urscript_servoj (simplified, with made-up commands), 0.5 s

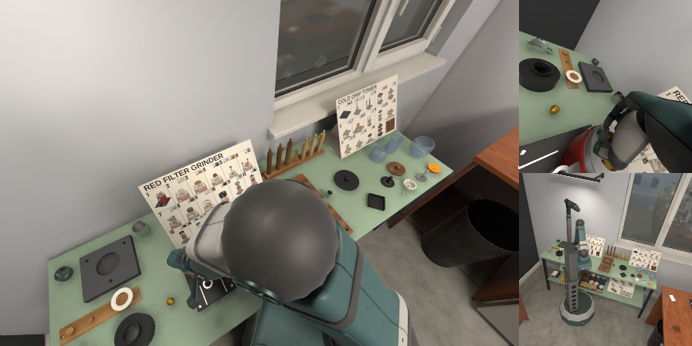R joints -86 30 133 -20 0, 80 456 143, 0 0 -100, 8 100 0, 2, tips 18 34 106, 18 59 107, 7 45 64. Torso joints 719. Base. Head 19 54. Camera 9 196 861, 55 19 -81, 32 -95 0
servoj([-1.4935, 0.5218, 2.3161, -0.3411, -0.0022])
rq_move(249)
set_thumb([0.018, 0.034, 0.106])
set_index([0.018, 0.059, 0.107])
set_middle([0.007, 0.045, 0.064])
set_torso([0.719])
set_base([0.000, 0.000, 0.0000])
set_head([0.3236, 0.9488])

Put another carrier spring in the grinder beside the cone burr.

servoj([-1.4942, 0.5393, 2.3148, -0.3592, -0.0016])
rq_move(236)
set_thumb([0.018, 0.031, 0.108])
set_index([0.018, 0.062, 0.107])
set_base([0.000, 0.000, 0.0003])
